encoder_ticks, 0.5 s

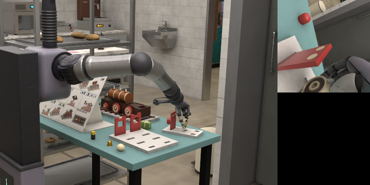R joints 118 64 37 97 -116 -28 24, 554 -322 56, 11 -28 -95, 93 37 0, 28, tips 13 11 105, 13 65 105, 5 38 53, -9 35 48. Torso joints 829. Base. Camera -837 -1593 615, 64 73 -22, 76 -65 2
3389,2776,2465,3153,733,1725,2316,28,13,11,105,13,65,105,5,38,53,-9,35,48,829,0,0,2048

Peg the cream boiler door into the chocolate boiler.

3546,2800,2569,3118,1214,1504,1674,12,13,24,103,14,53,103,5,38,53,-9,35,48,829,0,0,2048
